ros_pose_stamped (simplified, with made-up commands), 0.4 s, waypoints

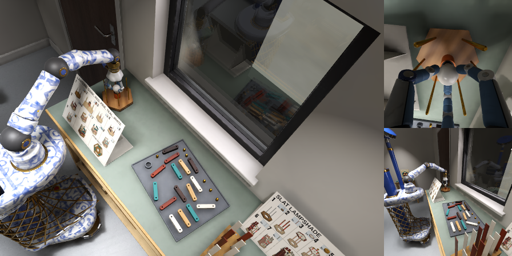R 644 136 116, 0 1 -100, 90 -43 0, 39, tips 0 -27 146, 23 13 146, -25 14 146. Base. Camera 64 -828 1423, 47 30 -83, 71 -69 15
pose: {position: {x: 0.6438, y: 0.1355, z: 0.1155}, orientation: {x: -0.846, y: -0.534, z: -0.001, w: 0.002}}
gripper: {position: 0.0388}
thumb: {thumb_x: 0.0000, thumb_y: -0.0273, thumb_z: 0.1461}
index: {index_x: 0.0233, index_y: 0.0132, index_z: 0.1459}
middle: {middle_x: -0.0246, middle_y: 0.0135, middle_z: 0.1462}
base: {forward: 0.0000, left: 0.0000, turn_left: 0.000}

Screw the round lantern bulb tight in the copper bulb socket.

pose: {position: {x: 0.6441, y: 0.1357, z: 0.1151}, orientation: {x: -0.994, y: -0.107, z: -0.001, w: 0.003}}
gripper: {position: 0.0240}
thumb: {thumb_x: 0.0000, thumb_y: -0.0146, thumb_z: 0.1415}
index: {index_x: 0.0073, index_y: 0.0048, index_z: 0.1386}
middle: {middle_x: -0.0083, middle_y: 0.0054, middle_z: 0.1391}
base: {forward: -0.0001, left: 0.0000, turn_left: 0.000}
